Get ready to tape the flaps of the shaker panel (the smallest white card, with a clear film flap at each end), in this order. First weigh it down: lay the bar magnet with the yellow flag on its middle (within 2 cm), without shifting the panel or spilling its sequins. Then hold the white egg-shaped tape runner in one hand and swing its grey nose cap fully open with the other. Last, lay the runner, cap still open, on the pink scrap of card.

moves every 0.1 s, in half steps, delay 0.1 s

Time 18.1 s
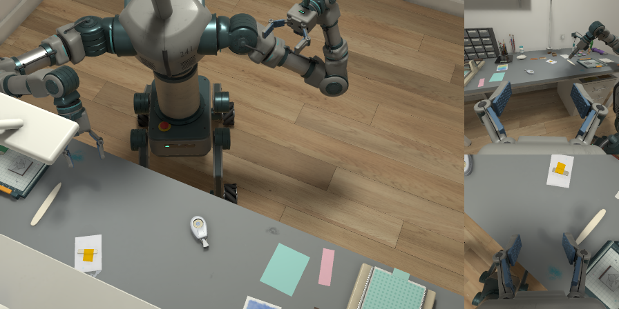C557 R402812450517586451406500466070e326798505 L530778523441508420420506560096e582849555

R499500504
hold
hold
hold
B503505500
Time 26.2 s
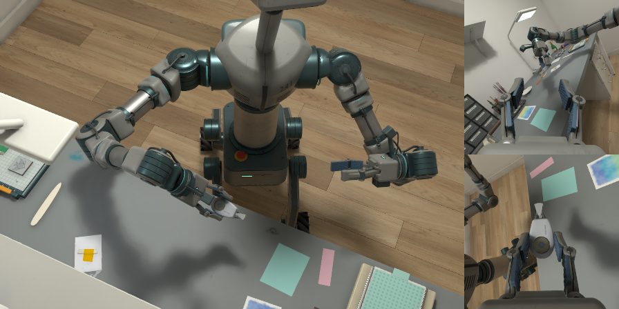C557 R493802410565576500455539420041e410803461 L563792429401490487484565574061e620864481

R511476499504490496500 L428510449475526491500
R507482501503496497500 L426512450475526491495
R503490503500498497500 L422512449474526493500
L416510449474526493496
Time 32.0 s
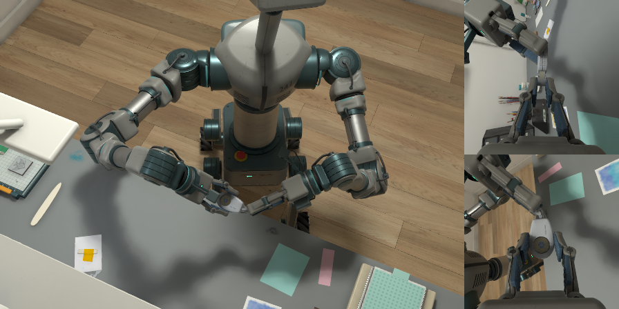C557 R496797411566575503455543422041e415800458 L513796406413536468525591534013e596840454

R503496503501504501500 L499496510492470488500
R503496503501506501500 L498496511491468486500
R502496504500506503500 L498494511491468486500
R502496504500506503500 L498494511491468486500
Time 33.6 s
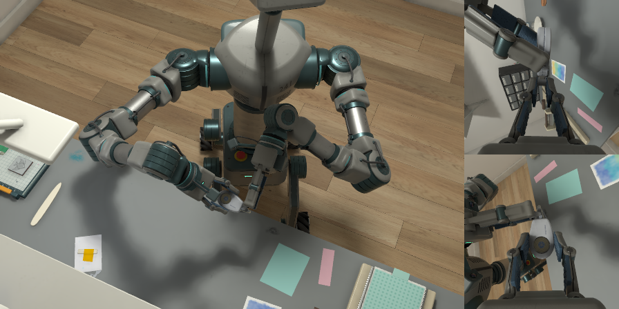C557 R496797412564577500449543426041e414799459 L511796411467541415525591534013e592820448

hold
hold
L502496504500500500480
L503494505e506494500
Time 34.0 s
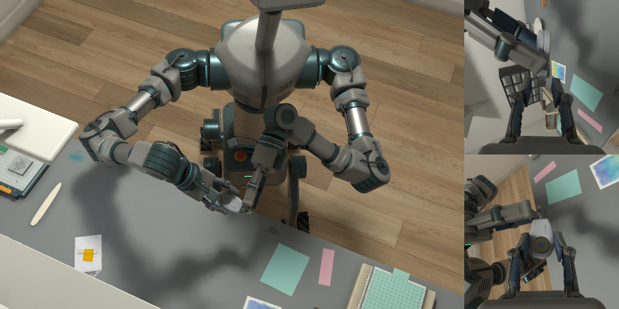C557 R496797411564577500448543426041e414799459 L511796411466541415525591534034e592820448

L505492510e513486501
L510488522500500500512e523474502
R504498501 L519478533e533462502
R521506497497508503500 L551466530501498501500e564446512
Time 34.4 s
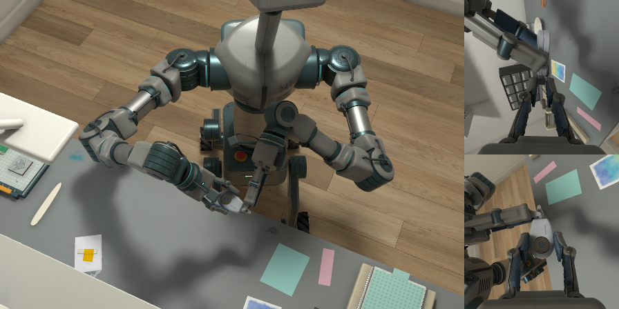C557 R496797411564577500448543426041e414799459 L511795413467541415525591534015e594816448

R541516493496516507500 L582456519504498504500e595438526
R559524491494524513500 L601450510508496509500e598460534
R570530488492530515500 L605452500511494515500e584490535
R570530485490534515500 L604454491511492518500e571504534
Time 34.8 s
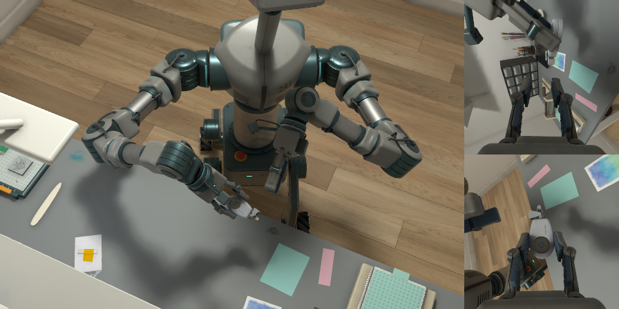C557 R504801410559580491438538431041e417798457 L526787417467542415521591536034e611805453

R566530486490534515500 L603456487512490519500
R562528488491534513500 L600456487512490519500
R562526488492534515500e560474478 L600456487511490518500
R563528489491534516500e571472478 L601456486511490518500
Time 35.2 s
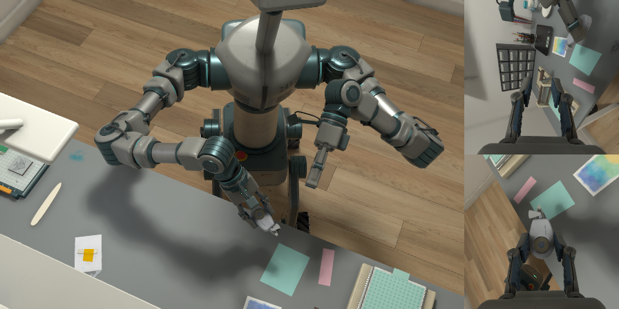C557 R518808406545585472419526447041e427793452 L548777415466545417506589546034e626805460

R562528488491534516500e577472480 L601456486511490518500
R562528488490534515500e588480479 L600456487511490515500
R561530485490534515500e594486482 L594458490509490514500
R560532484490534515500 L573466493506492511500
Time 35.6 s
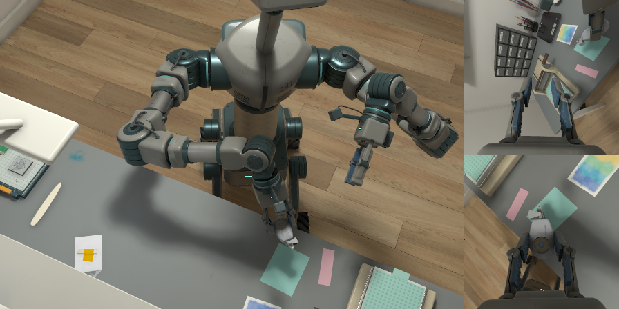C557 R532815403526587458406513468041e443787448 L571769411466548419491584553034e636805468

R556530486491530513500 L548476497505496507500
R542522489495520509500 L521486500
R522512493496512504500
R507504498
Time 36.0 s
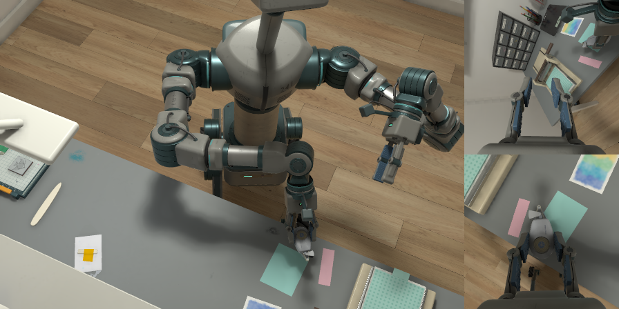C557 R544822399507586449401502488041e462785446 L583764410466549420485581556034e639803471

hold
R497498503500500500500
L497496503
hold
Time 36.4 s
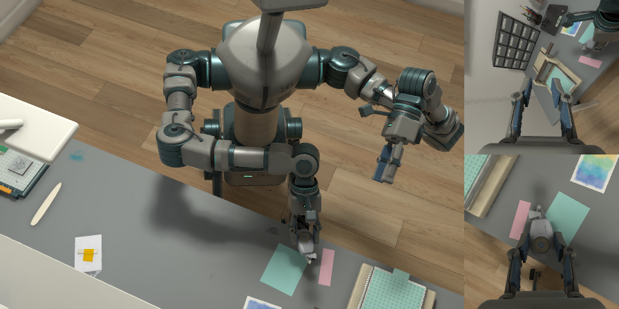C557 R545823399506585448400501491041e464785446 L583764410466549420485582556034e639803471

R499496501
L496496502
L493496502
hold
hold
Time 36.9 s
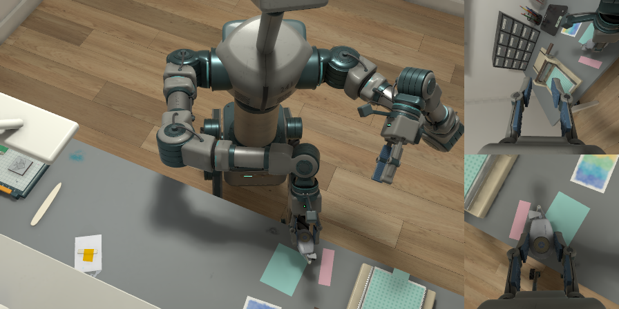C557 R545823399506585448400501491041e464785446 L582764410466549420485582556034e639803471

hold
R514502494
R530510484
R550524475
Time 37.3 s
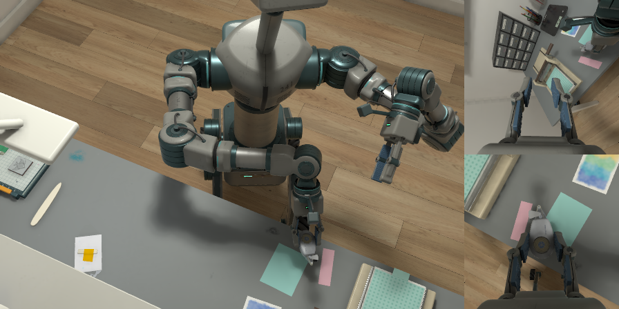C557 R548823398506586449400501491041e466785446 L582764410467549419485582556034e639803471

R558534468500500497500 L499496501
R547538475
R529536486
R512528492
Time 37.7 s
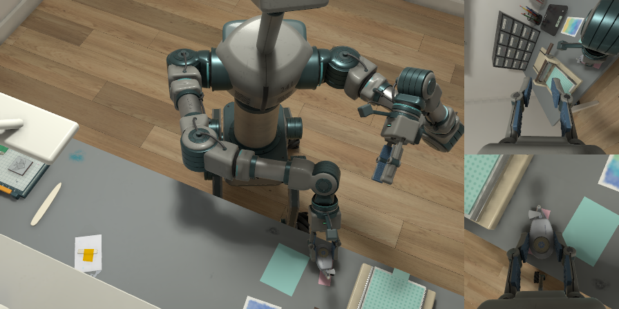C557 R558831392506586449400501491041e478790446 L582764410466549420485581556034e639803471

R504522498
R500510500
R499504501
hold
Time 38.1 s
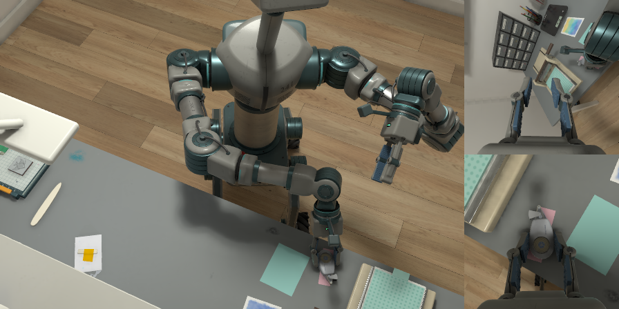C557 R560836391506586449400502491041e480793446 L582764410466549420485582556034e639803471

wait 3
R497498503
R495498503
hold
hold
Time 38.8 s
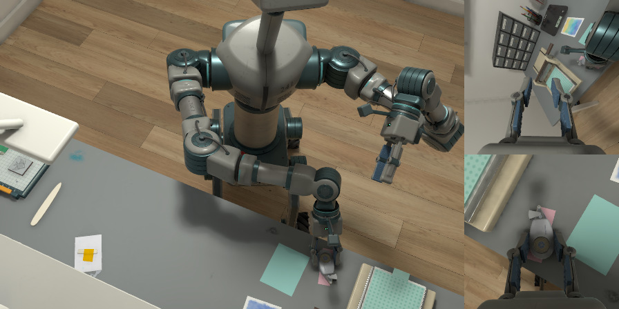C557 R559836391506586449400502491041e480793446 L582764410466549419485582556034e639803471

hold
R497500500500500500523
hold
hold
R497496503
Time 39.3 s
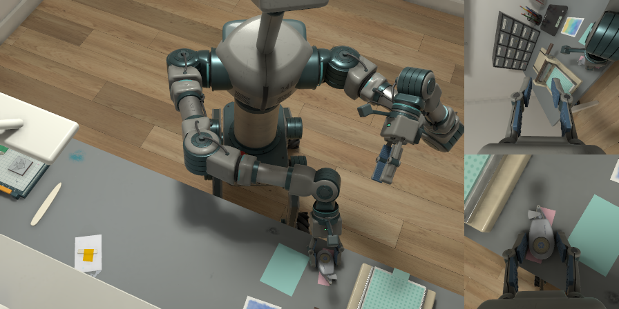C557 R559837390506586449400502491059e480794446 L582764410466549420485581556034e639803471

hold
hold
R499494501
R499488501
R497476506
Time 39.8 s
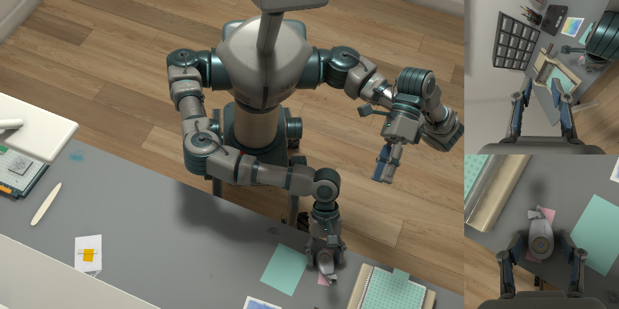C557 R559837391506586449400502491064e480794446 L582764410466549419485582556034e639803471

R498460511
R497440521500500500510
R495422539
R494420548500500500515
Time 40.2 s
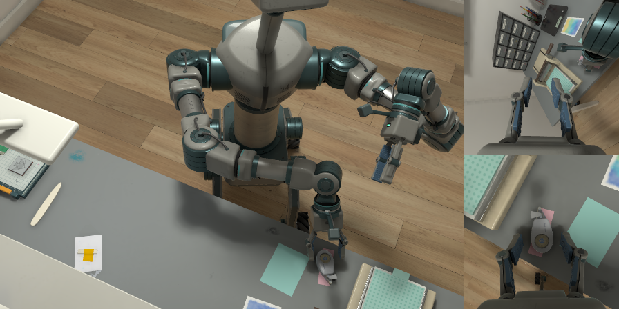C557 R559829393506586449400502491065e479789447 L582764410466549420485582556034e639803471

R494436540
R497460524
R498482511
hold
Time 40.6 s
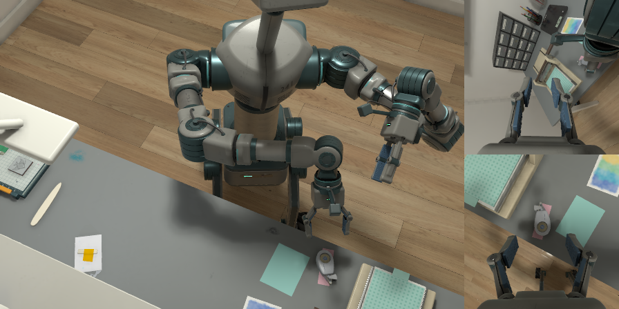C557 R558816400506585448400502491080e478782449 L582764410466549419485582556034e639803471

hold
hold
hold
hold
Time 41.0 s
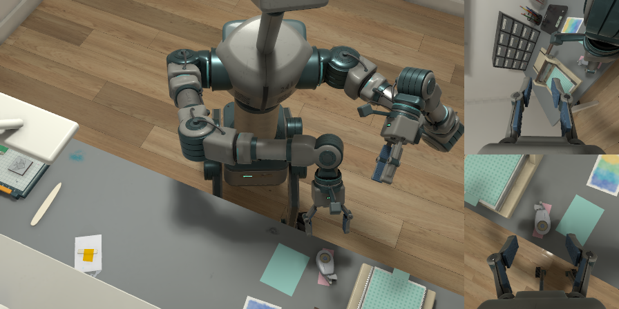C557 R558815401506586449400502491080e478782449 L582764410466549420485582556034e639803471

hold
hold
hold
hold
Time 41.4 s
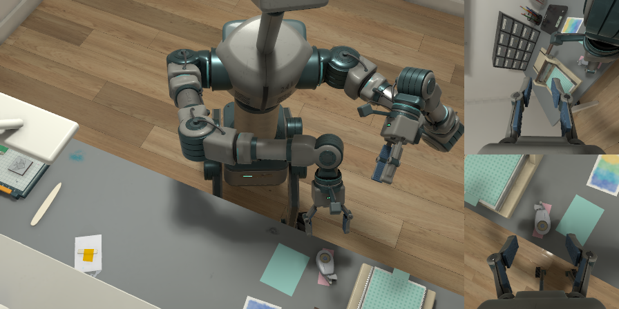C557 R558815401506586449400502491080e478782449 L582764410466549419485582556034e639803471

done
